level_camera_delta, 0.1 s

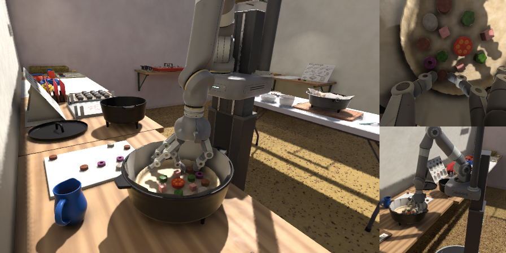R 16 369 615, -3 100 -1, -99 -3 -10, 22, tips 0 -25 176, 30 122 160, 0 21 178, -30 120 161. Base. Camera 439, 2 35 94, 100 -5 0

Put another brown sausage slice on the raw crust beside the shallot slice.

R500500500500500500501t500499500i500501500m500501500r500500500
